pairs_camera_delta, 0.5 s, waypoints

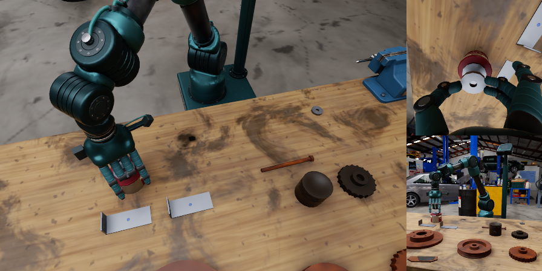R -212 71 604, -4 53 84, 56 71 -43, 40, tips 0 -33 130, 35 78 144, 12 26 131, -12 26 131, -35 78 145. Camera 1544, 0 -58 -81

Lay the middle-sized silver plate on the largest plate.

position x=+2 y=+11 z=+15 rotation rx=-0.2 ry=+1.5 rz=-1.1 grip=-15 thumb thumb_x=+0 thumb_y=+17 thumb_z=-9 index index_x=+0 index_y=+0 index_z=+0 middle middle_x=+0 middle_y=-14 middle_z=-6 ring ring_x=+0 ring_y=-14 ring_z=-6 little little_x=+0 little_y=+0 little_z=+0
